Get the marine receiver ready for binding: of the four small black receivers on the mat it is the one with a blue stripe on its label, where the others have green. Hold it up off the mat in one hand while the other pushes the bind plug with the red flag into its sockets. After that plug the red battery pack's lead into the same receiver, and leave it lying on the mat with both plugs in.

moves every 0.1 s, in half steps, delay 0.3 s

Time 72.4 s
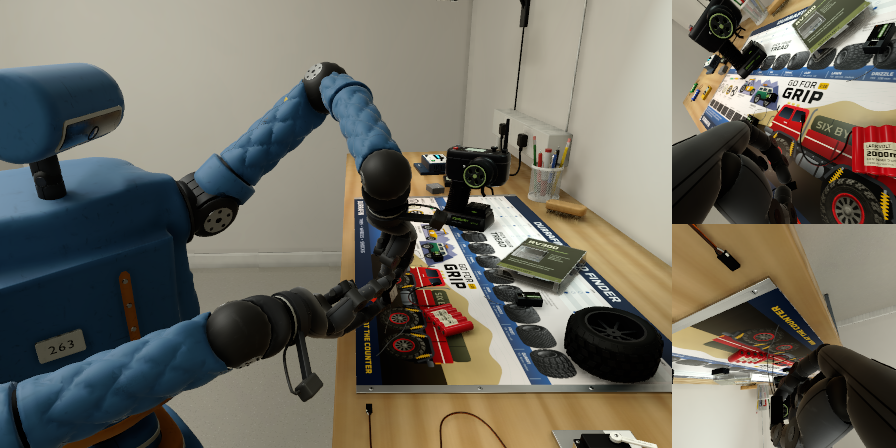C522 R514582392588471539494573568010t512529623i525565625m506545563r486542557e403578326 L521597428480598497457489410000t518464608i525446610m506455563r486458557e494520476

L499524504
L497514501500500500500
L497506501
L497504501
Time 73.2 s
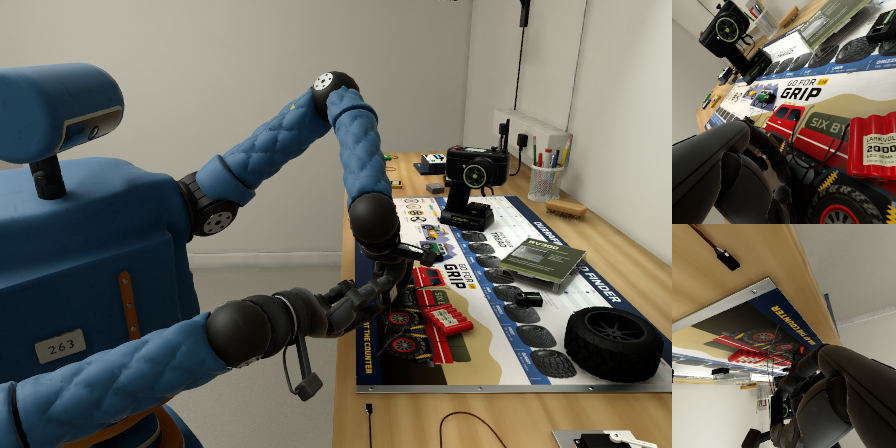C522 R514582392588471539494573568010t512529623i525565625m506545563r486542557e403578326 L522608431490599508456502410000t517464608i525446610m506455563r486458557e497524471

Lt500499500i500501500
Lt500501500i500499500
Lt500502500i500498500
Lt500503500i500497500
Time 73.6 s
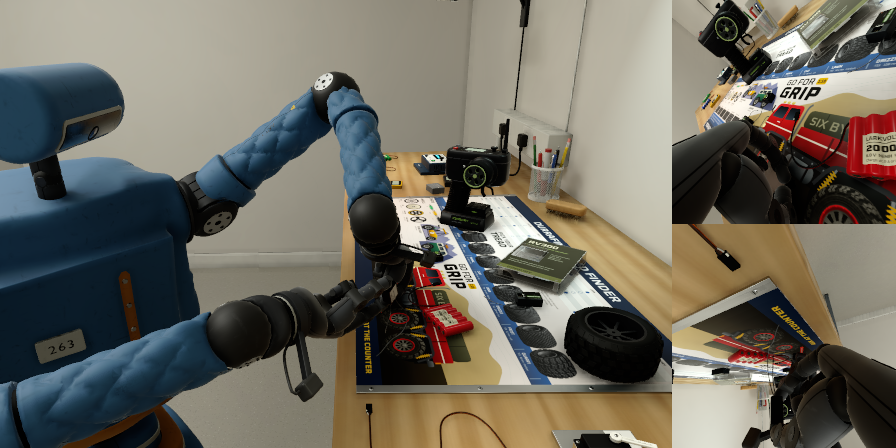C522 R514582392588471539494573568010t512529623i525565625m506545563r486542557e403578326 L522608431490599508456502410000t517464608i525446610m506455563r486458557e497524471

Lt500504500i500496500
Lt500505500i501493500m500501504r500501503
Lm500502507r500501505
Lt500502500i500497500m500501508r500501505
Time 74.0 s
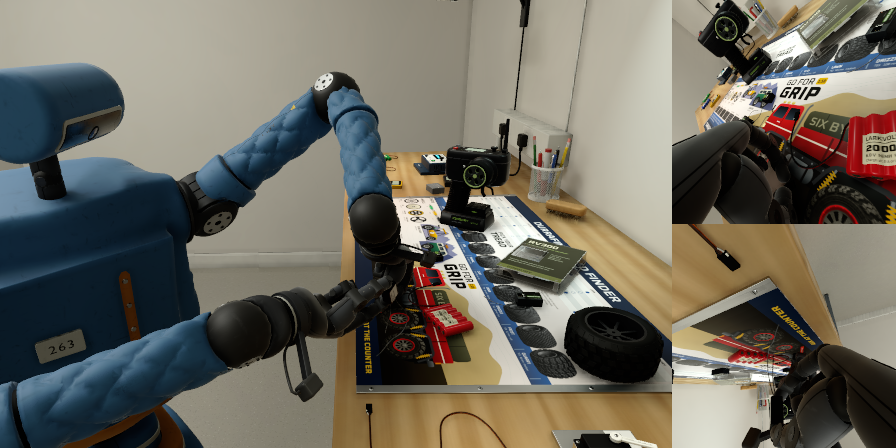C522 R514582392588471539494573568010t512529623i525565625m506545563r486542557e403578326 L522608431489599508456502410000t517466608i525445609m506455563r486458557e497524471

Lm500500506r500501505
Lt500499500m500499505r500501505
Lm500500503
hold
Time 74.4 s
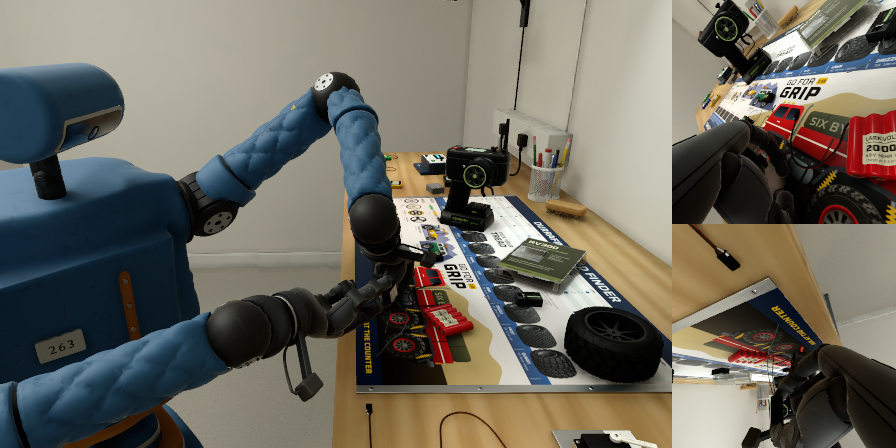C522 R514582392588471539494573568010t512529623i525565625m506545563r486542557e403578326 L522608431489599508456502410006t517470608i525438609m506457570r487459561e497524471

hold
L498492499
L496488500499500497500
L485490505493496489500
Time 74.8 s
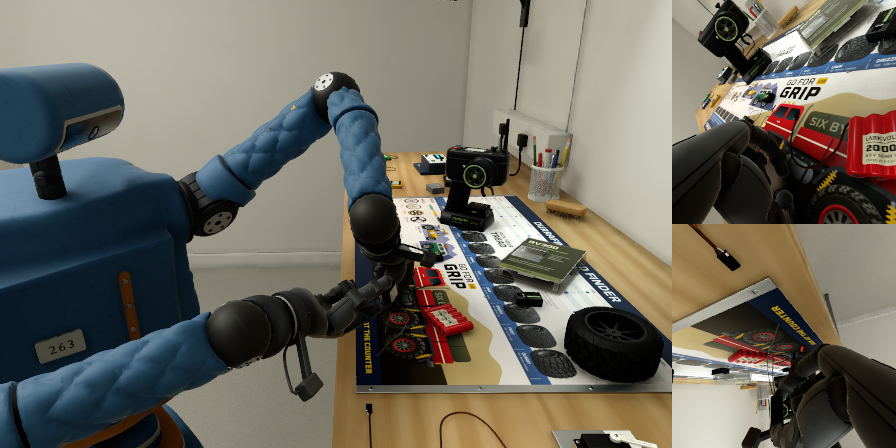C522 R514582392588471539494573568010t512529623i525565625m506545563r486542557e403578326 L522608431489599508456502410005t517469608i525439609m506456575r487460566e497524471

L474496512487490483500
L479500511488492485500
L487502506495496492500
L496504500
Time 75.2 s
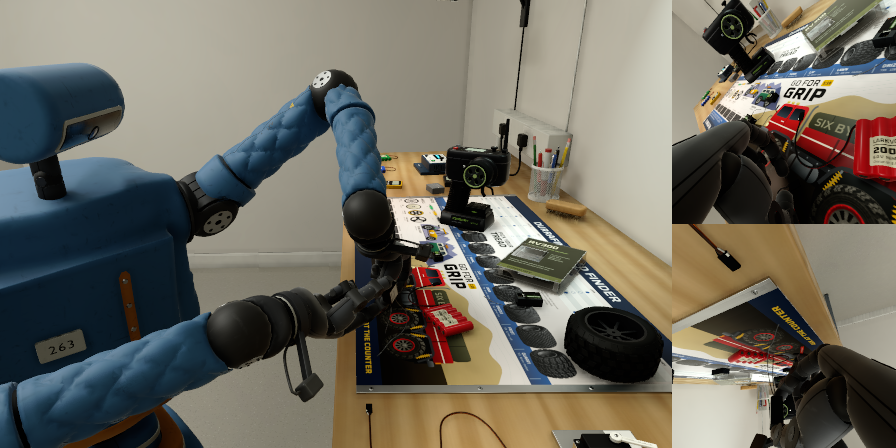C522 R514582392588471539494573568010t512529623i525565625m506545563r486542557e403578326 L520607432495600504458502409005t517469608i525439609m506456575r487460566e496523473

L498506499
hold
hold
hold
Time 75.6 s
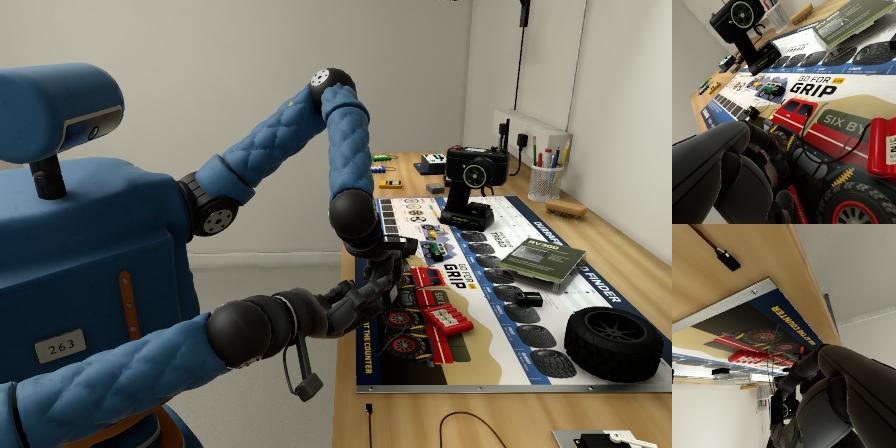C522 R514582392588471539494573568010t512529623i525565625m506545563r486542557e403578326 L518608433500600500461500408005t517469607i525439609m506456575r487460566e496522476

hold
L495496502
L494494504
L497496503
L497500501
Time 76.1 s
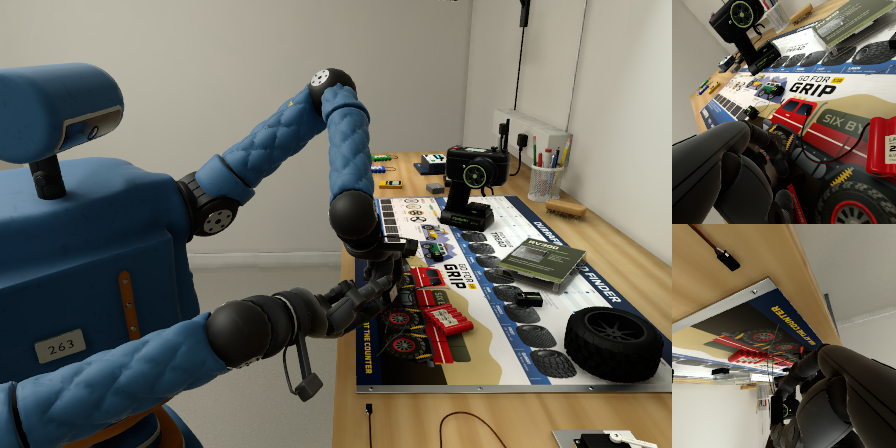C522 R514582392588471539494573568010t512529623i525565625m506545563r486542557e403578326 L518608433500600500461500408005t517469607i525439609m506456575r487460566e496522476

hold
hold
Lt500498500i500503500
Lt500496500i500505500
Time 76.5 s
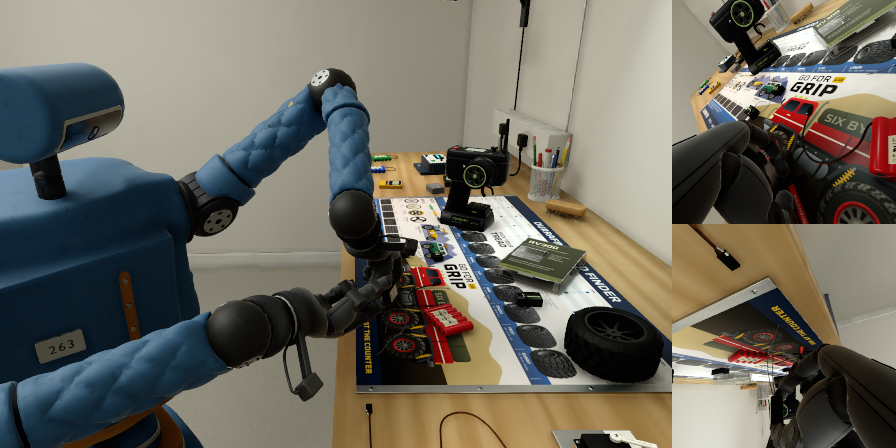C522 R514582392588471539494573568010t512529623i525565625m506545563r486542557e403578326 L518608433500600500461500408005t517469608i525439609m506456575r487460566e496523476

Lt500496500i500505500
Lt500496500i500505500
Lt500497500i500505500
Lt500497500i500505500
Lt500497500i500504500
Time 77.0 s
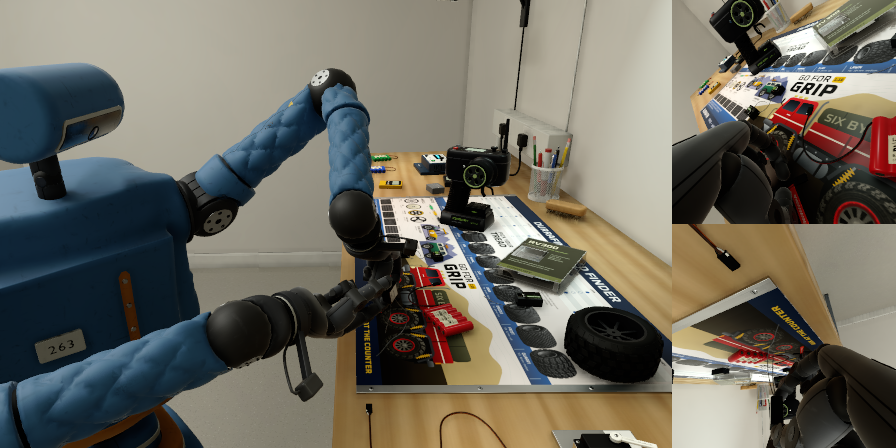C522 R514582392588471539494573568010t512529623i525565625m506545563r486542557e403578326 L518608433500600500461500408000t517465608i525444609m506456575r487460566e496522476

Lt500500499i500501499
Lt501497498i500503497m500500498r500500498
Lm500500497r500500497
Lt501496498i500504498m500500497
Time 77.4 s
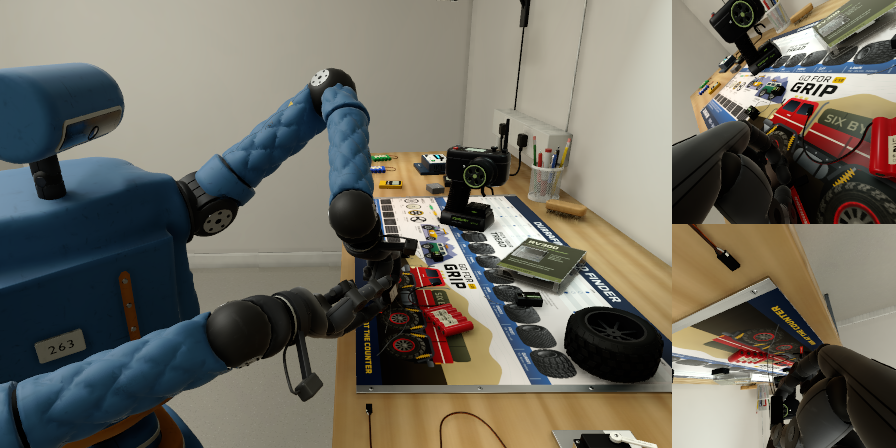C522 R514582392588471539494573568010t512529623i525565625m506545563r486542557e403578326 L518608433500600500461500408000t517464608i524447610m506456575r487460566e496522476

Lm500500497r500500497
hold
Lm500500497r500500497
hold
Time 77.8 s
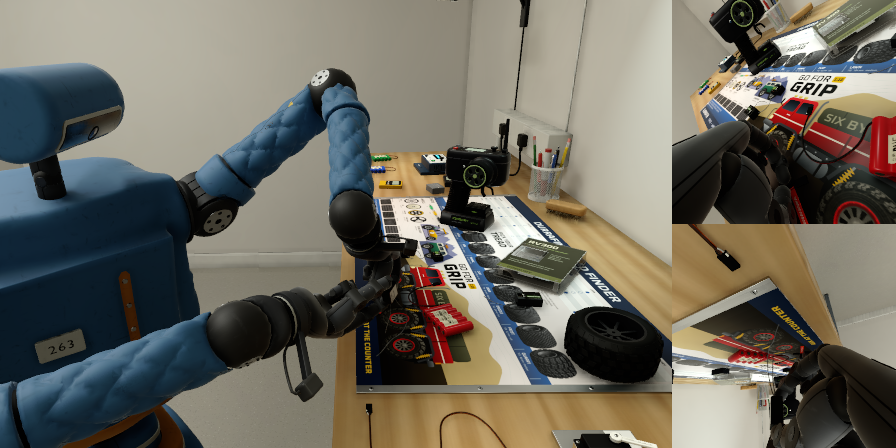C522 R514582392588471539494573568010t512529623i525565625m506545563r486542557e403578326 L518608433500600500461500408000t517464607i524448609m506456571r487460564e496522476

Lm500500497r500499498
L496490500
L496482500m500499500r500499500
L498478499m500500501
L498478499
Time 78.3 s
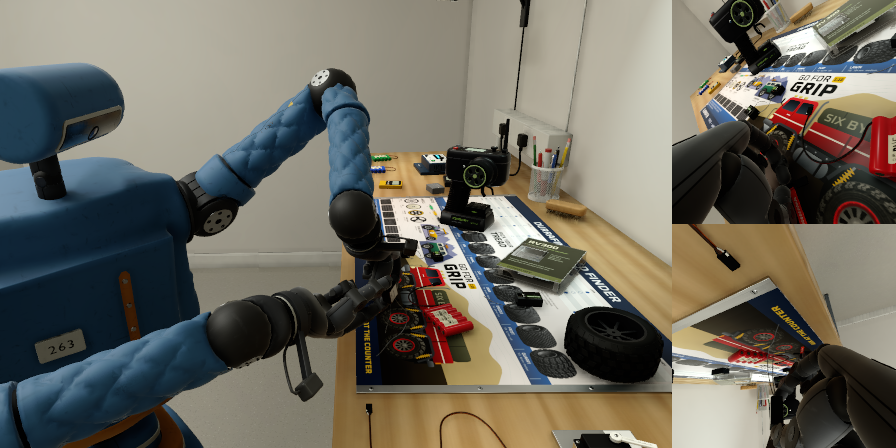C522 R514582392588471539494573568010t512529623i525565625m506545563r486542557e403578326 L518608433500600500461500408000t517464607i524448609m506456568r487459560e496523476

L497474501
L497472501
L497482501
L498492499
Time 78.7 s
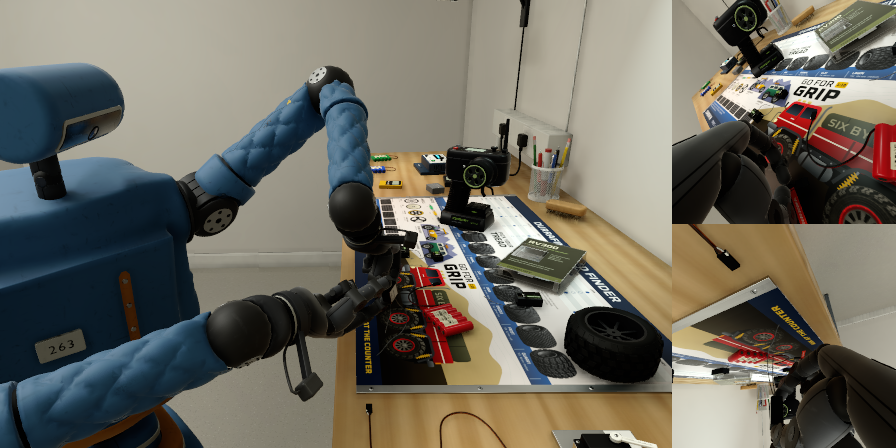C522 R514582392588471539494573568010t512529623i525565625m506545563r486542557e403578326 L518605433500600500461500408000t517464607i524448609m506456568r487458560e494521477

hold
hold
L495476496492498505500
L492458493481498512500
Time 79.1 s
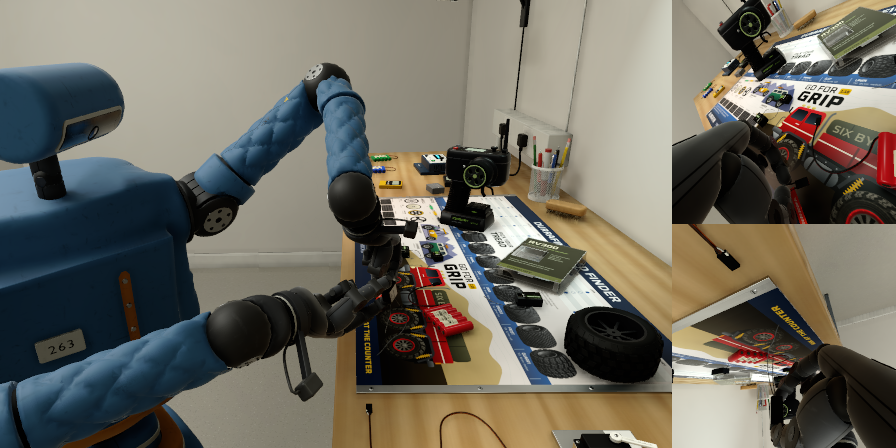C522 R514582392588471539494573568010t512529623i525565625m506545563r486542557e403578326 L518601433500600500461500408000t517464607i524448609m506456568r487458560e493520478

L491458490474496518500
L490466486473496520500
L489470479473496520500
L487470476473496520500
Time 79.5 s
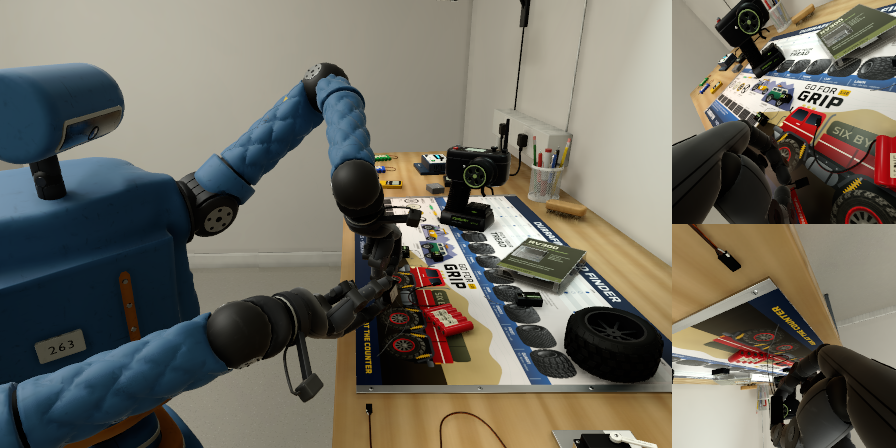C522 R514582392588471539494573568010t512529623i525565625m506545563r486542557e403578326 L518597432496600493462492408000t517464607i524448609m506456568r487458560e492520483

L486472475473496520500
L483474472474498518500
L481476470474498518500e512524513
L482478468473496520500
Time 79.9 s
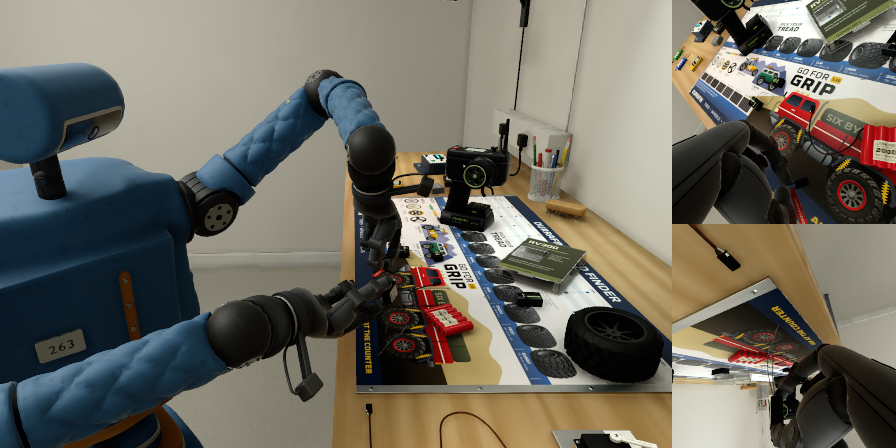C522 R514582392588471539494573568010t512529623i525565625m506545563r486542557e403578326 L515590427481594473468468411000t517464607i524448609m506456568r487458560e492524491

L484480468473496520500
L483480466472496519500
L482482463472496519500
L483486466473496520500
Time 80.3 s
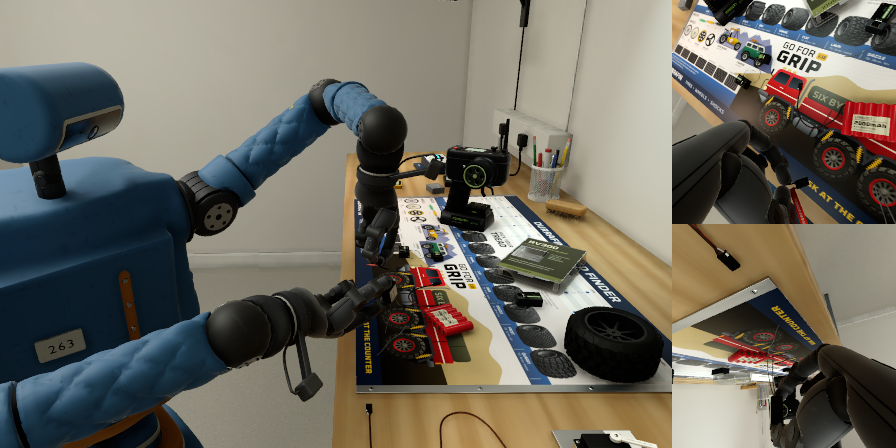C522 R514582392588471539494573568010t512529623i525565625m506545563r486542557e403578326 L511585420469583455477447419000t517464607i524448609m506456568r487458560e494529494

L483488466473496520500
L485488465472496519500
L487492465472496519500
L487494465474498518500
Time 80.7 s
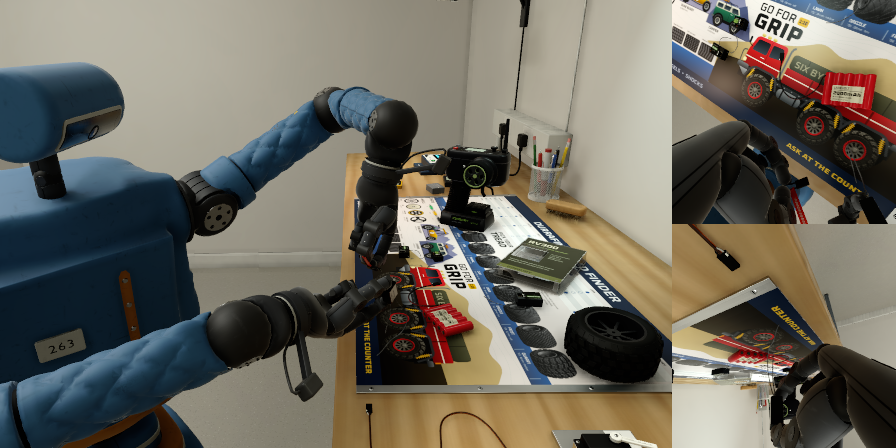C522 R514582392588471539494573568010t512529623i525565625m506545563r486542557e403578326 L508582411459567438488429431000t517464607i524448609m506456568r487458560e496533496

L490496464483498513500
L492498465492498505500
L498500471
L502500482
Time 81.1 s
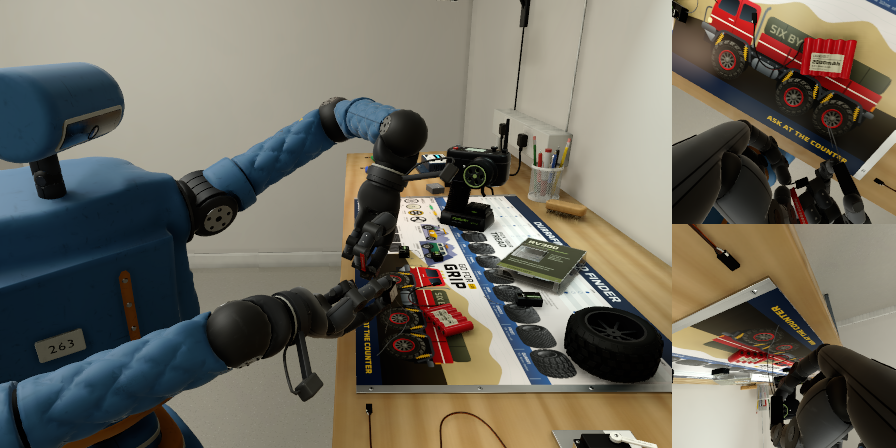C522 R514582392588471539494573568010t512529623i525565625m506545563r486542557e403578326 L505580403452546425501415447000t517464607i524448609m506456568r487458560e498538498

L503500492
L501498498
hold
hold
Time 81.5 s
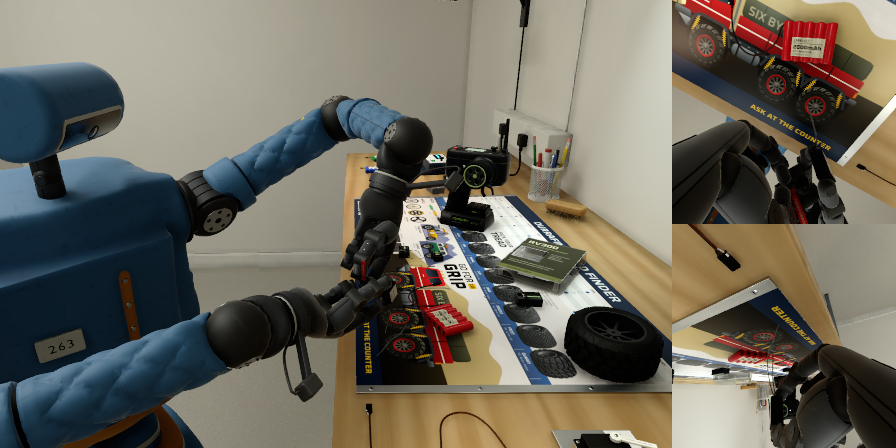C522 R514582392588471539494573568010t512529623i525565625m506545563r486542557e403578326 L505580397452542423504414450000t517464607i524448609m506456568r487458560e499537493

L499496497502498501500
L502494494501496503500
L502496494
L503498497500500500500
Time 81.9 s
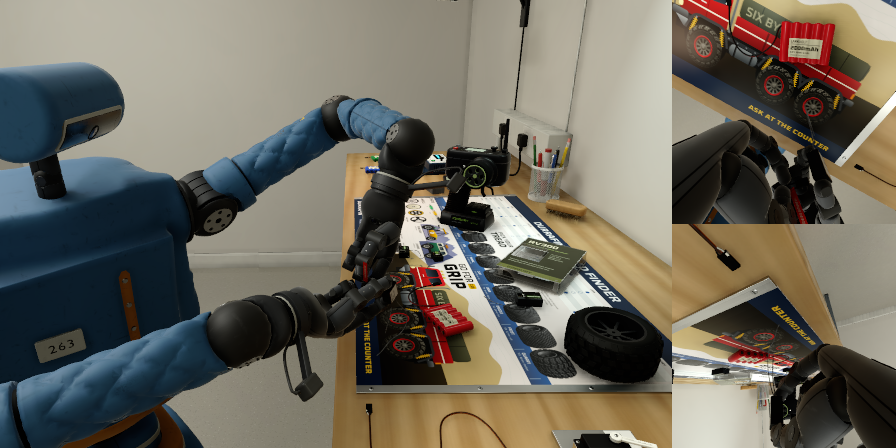C522 R514582392588471539494573568010t512529623i525565625m506545563r486542557e403578326 L506580396452542423504414450000t517464607i524448609m506456568r487458560e499536493

hold
hold
hold
L501496498m500500501r500500501
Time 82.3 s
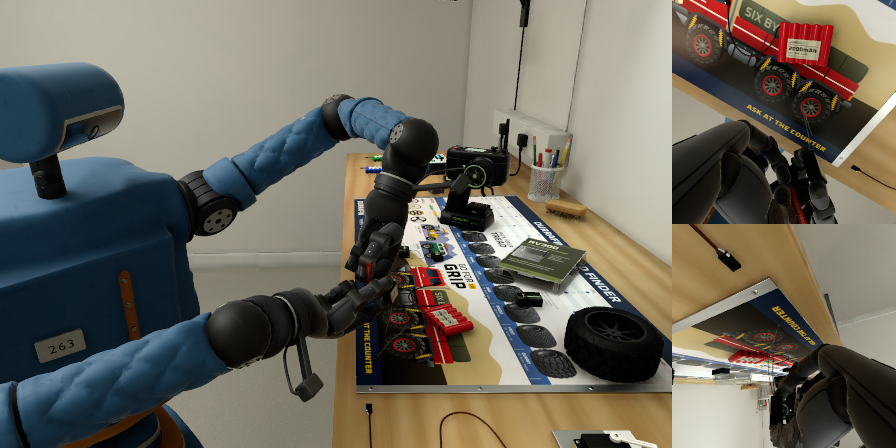C522 R514582392588471539494573568010t512529623i525566625m506545563r486542557e403578326 L507580395452542423506414449000t517464607i524448609m506456568r487458560e500536491

L504498495
hold
hold
hold
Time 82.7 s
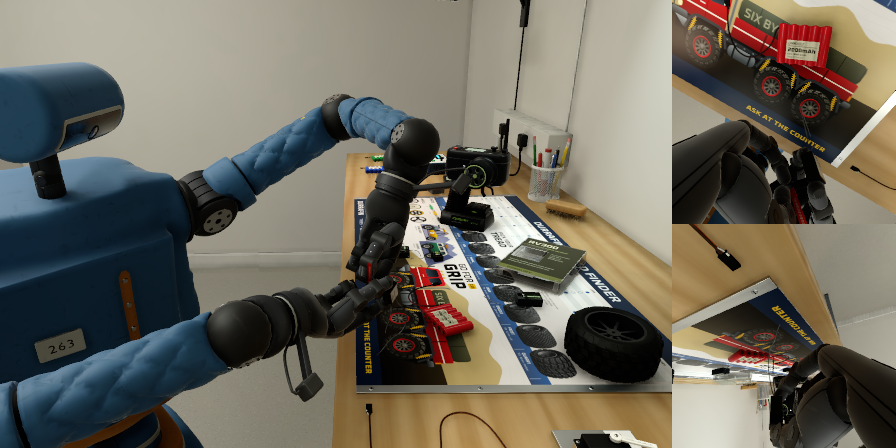C522 R514582392588471539494573568010t513529623i525566625m506545563r486542557e403578326 L507580395453542423506414449000t517464607i524448609m506456568r487458561e500536491

L501496498
L504498495
hold
hold
hold
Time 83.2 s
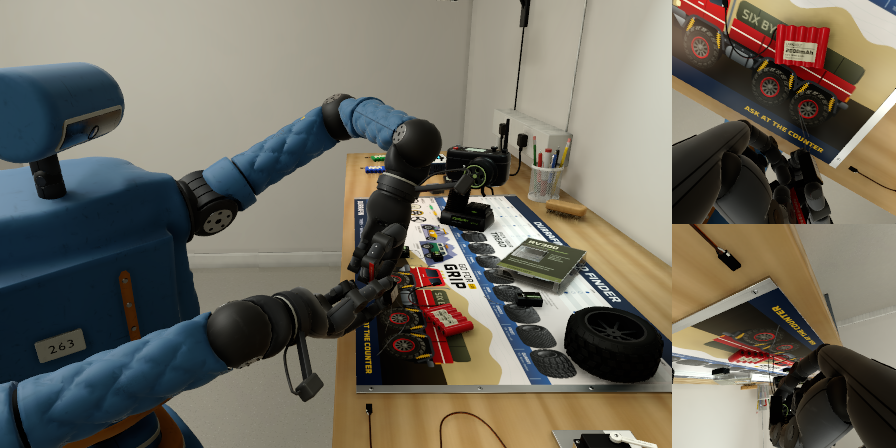C522 R514582391588471539494573568010t513528623i525565625m506545563r486542557e403578326 L508580394452542423506414449000t516464607i524448609m506456569r487458561e500535490

L496496500
L493496502
L492494504505496508500
L492494504509494516500
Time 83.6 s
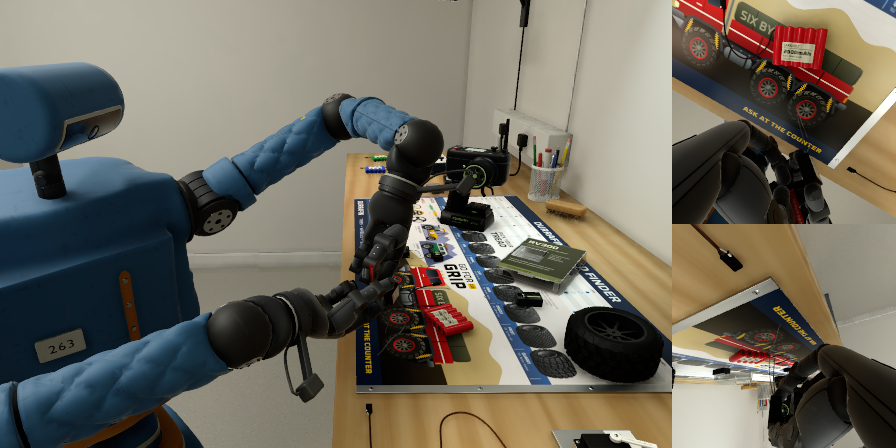C522 R514582391588471538494573568011t514528623i525565625m506545563r486542557e403578326 L508580394453542423505414449000t516464607i524448609m506456569r487458561e500535490

L494496500508496514500
L496496500
hold
hold
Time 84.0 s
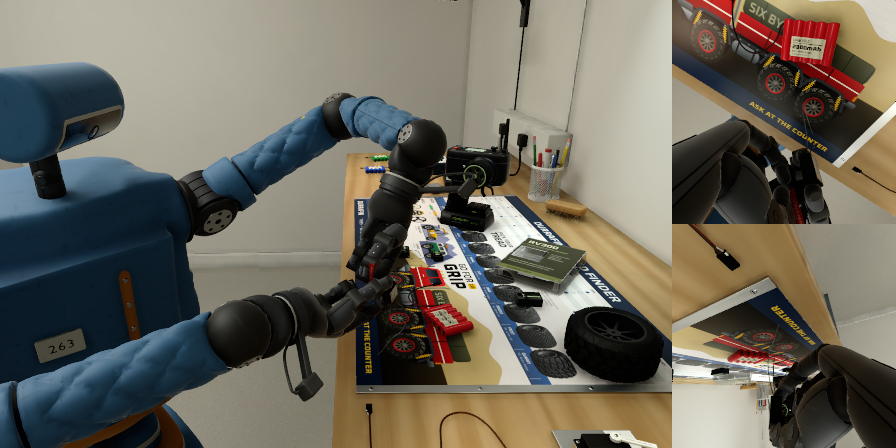C522 R514582392588471539494573568010t513528623i525565625m506545563r486542557e403578326 L507580395452542423513417446000t516464607i524448609m506456569r487458561e500535489

hold
hold
L496498500
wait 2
L496498500
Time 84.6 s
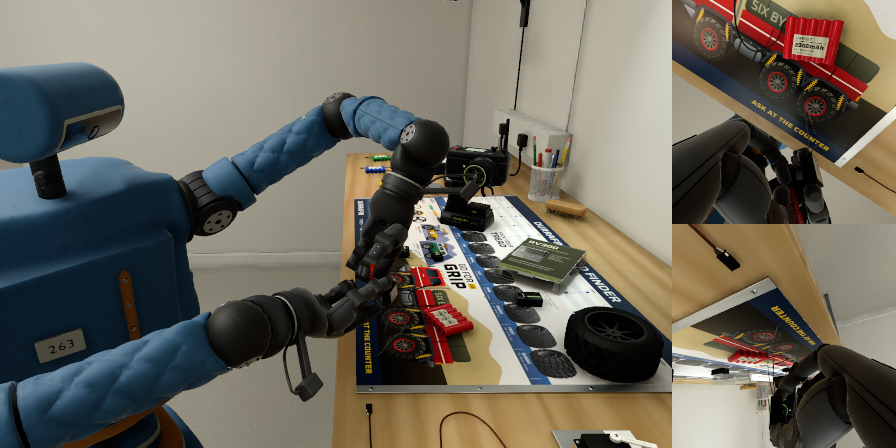C522 R514582392588471539494573568010t513529623i525565625m506545563r486542557e403578326 L507580395451542423514417446000t516464607i524448609m506456569r487458561e500535488

hold
L498498499
L501498498
hold
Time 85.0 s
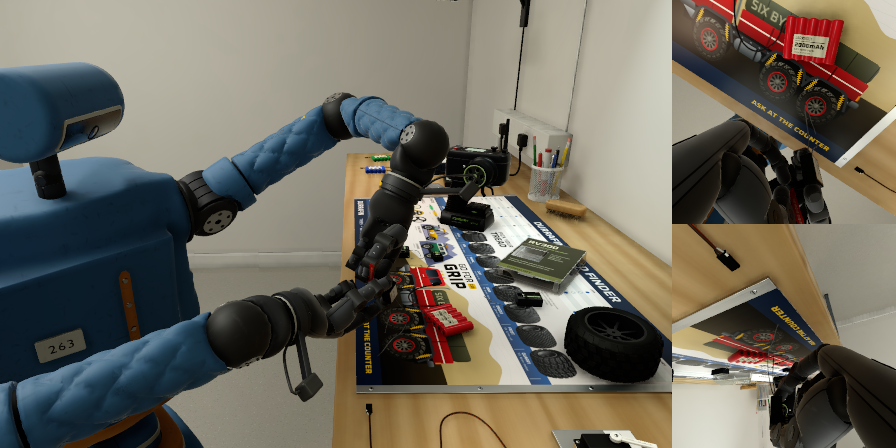C522 R513582392588471539494573568010t512529623i525565625m506545563r486542557e403578326 L507580395451542423514417446000t516464607i524448609m506456569r487458561e500535488

hold
hold
hold
L495498502
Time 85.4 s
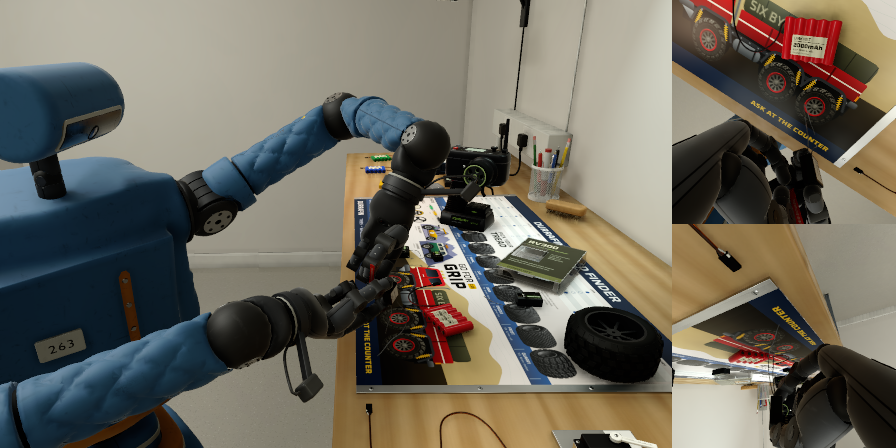C522 R514582391588471539494573568010t513529623i525565625m506545563r486542557e403578326 L508580394451542424514417445000t516464607i524448609m506456569r487458561e500535488

L492498504
L492496504
hold
hold
hold
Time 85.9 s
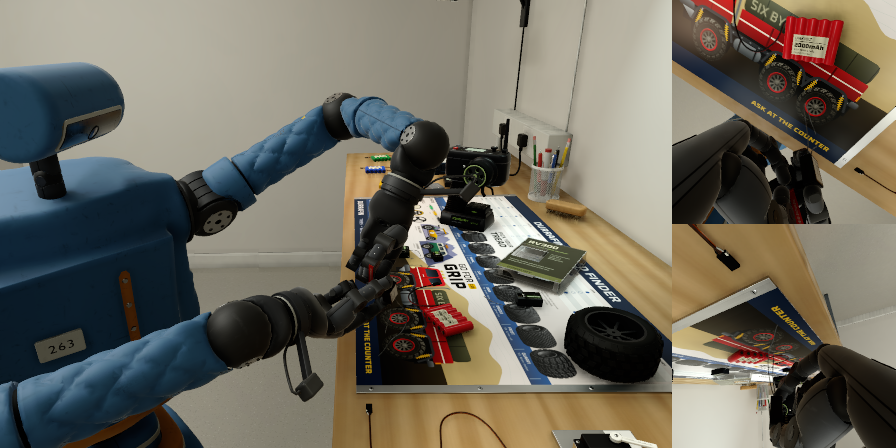C522 R513582392588471539494573568010t512529623i525565625m506545563r486542557e403578326 L507580395451542423514417446000t516464607i524448609m506456569r487458561e500535488

L498498499
L501498498
L501498496
L501498496
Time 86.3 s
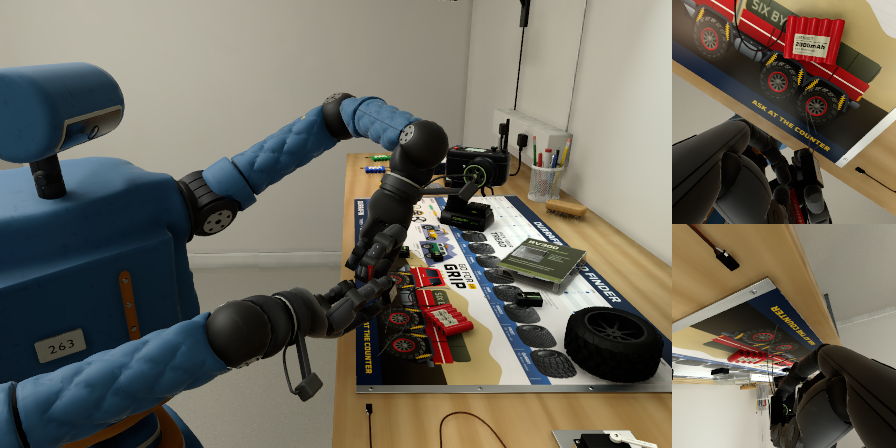C522 R513582392588471539494573568010t512529623i525565625m506545563r486542557e403578326 L507580395451542423514417446000t516464607i524448609m506456569r487458561e500535489

L501498498
hold
hold
L501498498
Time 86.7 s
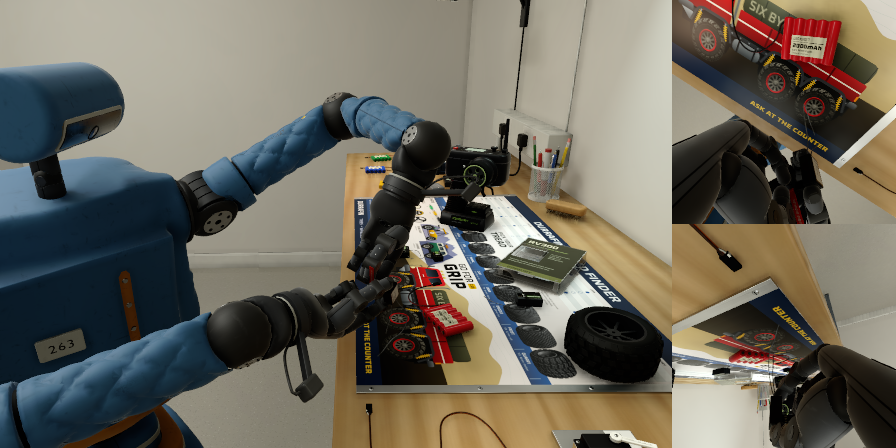C522 R514582391588471538494573568010t513528623i525565625m506545563r486542557e403578326 L508580394451542424514417445000t516464607i524448609m506456569r487458561e500535488

L503498497
L503498497
hold
hold
L501496498
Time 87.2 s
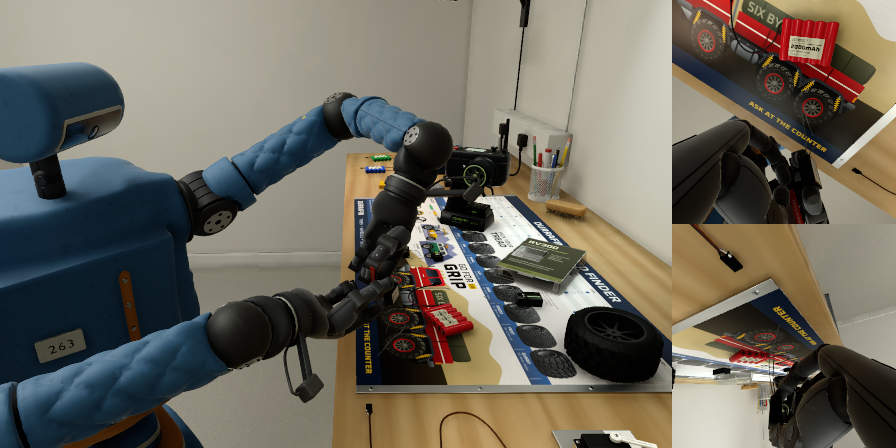C522 R514582391588471538494573568010t513528623i525566625m506545563r486542557e403578326 L508580394451542424514417445000t516464607i524448609m506456569r487458561e501534487

hold
L503496497
L504496495
hold
hold
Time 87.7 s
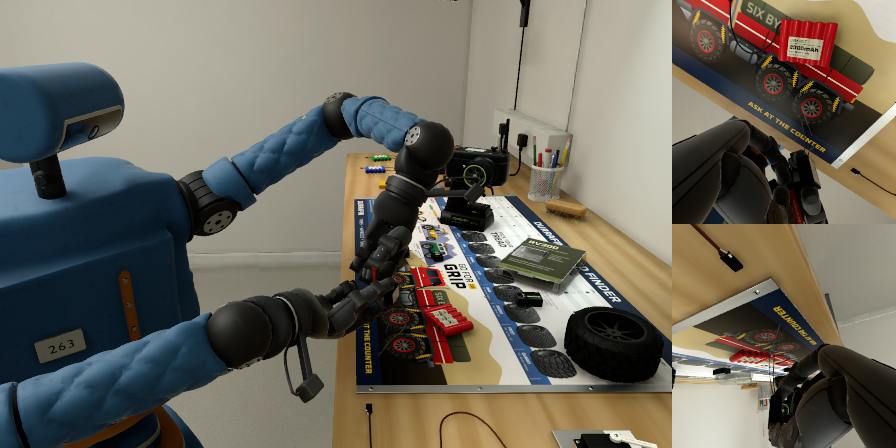C522 R514582391588471538494573568011t514528623i525565625m506545563r486542557e403578326 L509580393451542424514417445000t516464607i524448609m506456569r487458561e501534487

hold
L501494498503496503500
L501494496505494508500
L504494495504496506500
